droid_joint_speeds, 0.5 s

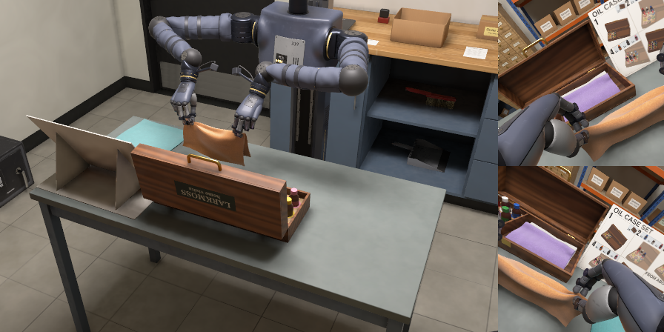R joints 89 67 -93 128 -124 60 -110, 492 -201 964, 2 18 -98, 100 6 3, 2, tips 16 41 122, 24 58 124, 7 58 124, -10 43 56, -22 42 51. L joints 94 24 -98 121 49 -83 109, 479 -7 964, 5 -17 -98, -100 -7 -4, 1, tips 16 -41 122, 23 -58 124, 6 -57 124, -10 -43 56, -22 -42 51. Torso joints 671. Base. Camera 1839 814 1885, -72 -42 -56, -49 87 -1

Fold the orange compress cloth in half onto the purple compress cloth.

[-0.02, -0.21, 0.02, 0.00, -0.08, 0.12, 0.18, 1.00, 0.000, 0.000, 0.000, 0.000, 0.000, 0.000, 0.000, 0.000, 0.000, 0.000, 0.000, 0.000, 0.000, 0.000, 0.000, -0.01, 0.22, 0.00, 0.12, -0.02, 0.05, -0.08, 1.00, 0.000, 0.000, 0.000, 0.000, 0.000, 0.000, 0.000, 0.000, 0.000, 0.000, 0.000, 0.000, 0.000, 0.000, 0.000, 0.000, 0.000, 0.000, 0.000]
